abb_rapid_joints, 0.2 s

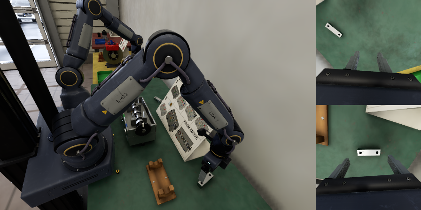R joints 1 43 -34 89 7 44 48, 482 -397 91, 0 1 -100, 98 22 0, 100. L joints -5 27 -29 91 -7 58 36, 471 370 206, 0 0 -100, -80 60 0, 46. Torso joints 578. Base. Camera 122 -570 629, 41 71 -58, 88 -46 5
T_ROB_R: MoveAbsJ [1.3,43.2,-33.9,89.0,6.8,44.4,47.5], vmax, fine, tool0;
T_ROB_R: g_MoveTo 99.7;
T_ROB_L: MoveAbsJ [-5.1,27.5,-29.3,90.7,-6.7,57.7,35.9], vmax, fine, tool0;
T_ROB_L: g_MoveTo 45.6;
Set_torso [578.4];
Set_base [0.0,0.0,0.0];

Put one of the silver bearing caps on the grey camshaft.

T_ROB_R: MoveAbsJ [2.6,46.2,-33.6,88.9,8.7,41.0,49.7], vmax, fine, tool0;
Set_base [0.1,0.0,0.0];
